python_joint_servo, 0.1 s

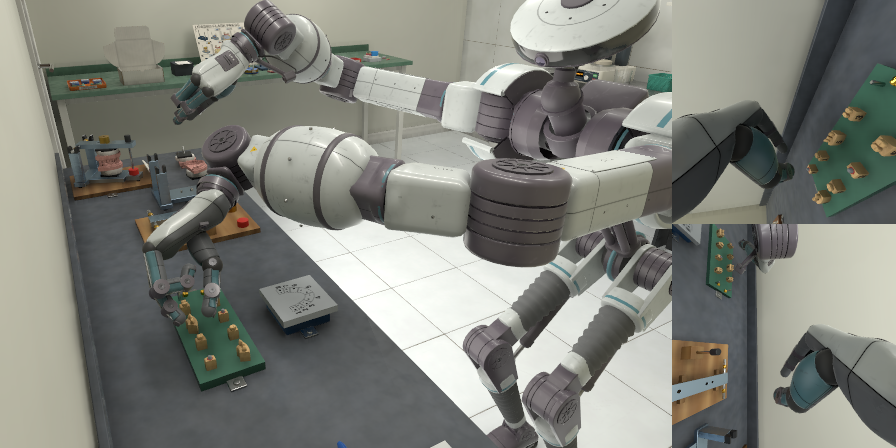R joints 131 70 -69 111 63 -66 -13, 807 -406 260, 54 -47 -70, 72 69 9, 10, tips 21 37 153, 23 80 155, 9 55 93. L joints 132 11 -94 75 37 -103 44, 933 40 96, 5 72 -69, -100 -2 -9, 10, tips 21 -37 153, 23 -79 155, 8 -55 93. Torso joints 270. Base. Camera 1046 670 527, -43 -79 -44, -88 48 0
right.servo_j([2.291, 1.218, -1.212, 1.936, 1.095, -1.150, -0.228])
right.gripper.move(0.010)
right.move_thumb(0.021, 0.037, 0.153)
right.move_index(0.023, 0.080, 0.155)
right.move_middle(0.009, 0.055, 0.093)
left.servo_j([2.310, 0.198, -1.644, 1.309, 0.648, -1.800, 0.763])
left.gripper.move(0.010)
left.move_thumb(0.021, -0.037, 0.153)
left.move_index(0.023, -0.079, 0.155)
left.move_middle(0.008, -0.055, 0.093)
torso.move(0.270)
base.move(0.000, 0.000, 0.000)

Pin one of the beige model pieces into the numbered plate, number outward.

right.move_thumb(0.021, 0.036, 0.153)
left.servo_j([2.306, 0.195, -1.649, 1.311, 0.649, -1.798, 0.774])
left.move_index(0.023, -0.080, 0.155)
left.move_middle(0.008, -0.055, 0.092)
